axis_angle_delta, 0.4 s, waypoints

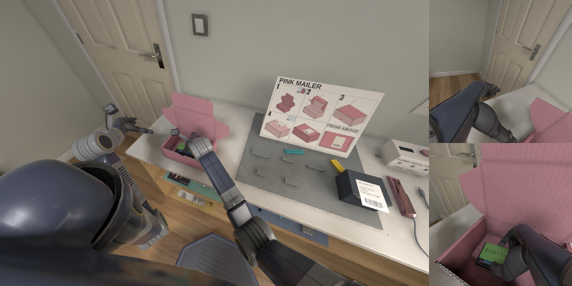R 456 324 41, -7 55 -83, 99 12 0, 23, tips 15 20 124, 15 71 126, 7 45 62, -10 43 56, -22 42 51. L 397 483 172, 76 -20 -62, -26 -97 0, 96, tips 15 12 123, 21 -106 124, 4 -106 125, -13 -107 122, -28 -104 102. Base. Head 22 50. Camera 104 31 588, 59 24 -77, 38 -93 0

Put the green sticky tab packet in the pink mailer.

right position: 0.0 0.0 -0.1; rotation: -0.03 0.02 -1.00 0.1; gripper: 3.0; thumb: 0.0 -0.6 0.0; index: 0.0 0.5 0.0; middle: 0.0 0.0 0.0; ring: 0.0 -0.1 0.0; little: 0.1 0.0 0.0
left position: 0.0 0.0 0.0
